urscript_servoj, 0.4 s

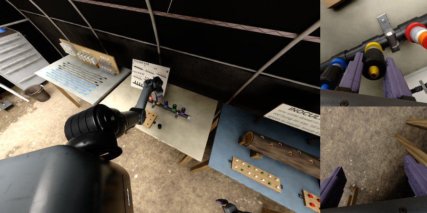R joints 7 -2 -10 92 -2 -99 12, 468 -163 925, 0 0 -100, 0 100 0, 94. L joints 17 26 60 62 -50 -93 -4, 345 688 936, 0 0 -100, -16 99 0, 34. Torso joints 597. Base. Head 73 55. Camera 180 69 1719, 16 55 -82, 96 -29 0
servoj([0.1272, -0.0285, -0.1805, 1.6001, -0.0298, -1.7306, 0.2119]) # right
rq_move(0) # right
servoj([0.2925, 0.4473, 1.0485, 1.0760, -0.8777, -1.6215, -0.0709]) # left
rq_move(163) # left
set_torso([0.597])
set_base([0.000, 0.000, 0.0000])
set_head([1.2816, 0.9577])

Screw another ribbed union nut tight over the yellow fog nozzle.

servoj([0.1283, -0.0279, -0.1800, 1.5994, -0.0299, -1.7305, 0.2116]) # right
servoj([0.2956, 0.5730, 0.9696, 0.9137, -1.2380, -1.5136, -0.5811]) # left
rq_move(178) # left
set_base([0.000, 0.000, -0.0001])
